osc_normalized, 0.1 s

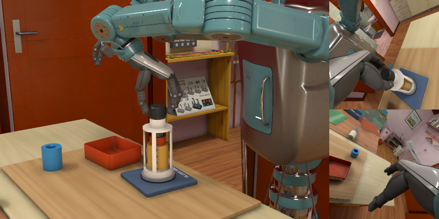R 526 -182 260, 0 0 -100, 100 0 0, 96, tips 15 -12 123, 21 106 124, 4 106 125. L 473 177 198, 0 0 -100, 98 -19 0, 41, tips 15 -19 124, 21 -74 126, 4 -75 126. Base. Camera 670 1128 447, -21 -94 -25, -98 22 -1

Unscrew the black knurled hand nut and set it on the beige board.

[0.000, 0.000, 0.000, 0.000, 0.000, 0.000, -1.00, 0.000, 0.000, 0.000, 0.000, 0.000, 0.000, 0.000, 0.000, 0.000, 0.000, 0.000, 0.000, -0.004, -0.005, 0.101, 0.30, 0.000, 0.006, 0.001, 0.000, 0.008, 0.000, 0.000, 0.007, 0.000, 0.000, 0.000, 0.000]
